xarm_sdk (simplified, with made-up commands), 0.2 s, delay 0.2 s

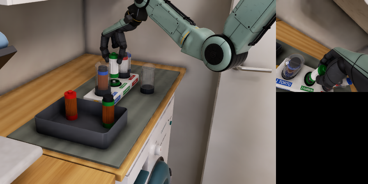R 706 -34 154, 0 0 -100, 99 16 0, 27, tips 19 30 149, 31 77 150, 8 77 149, -13 52 68. Camera -35 692 474, 59 -70 -41, -75 -66 4
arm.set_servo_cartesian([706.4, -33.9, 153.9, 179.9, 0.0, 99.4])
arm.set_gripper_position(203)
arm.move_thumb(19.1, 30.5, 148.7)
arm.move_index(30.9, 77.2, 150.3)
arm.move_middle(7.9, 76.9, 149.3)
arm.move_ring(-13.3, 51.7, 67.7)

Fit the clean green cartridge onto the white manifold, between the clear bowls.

arm.set_servo_cartesian([705.5, -34.0, 144.9, 179.9, 0.0, 99.4])
arm.set_gripper_position(95)
arm.move_thumb(21.1, 47.9, 144.6)
arm.move_index(29.3, 66.9, 147.3)
arm.move_middle(7.8, 70.8, 147.4)
arm.move_ring(-13.3, 51.8, 67.7)
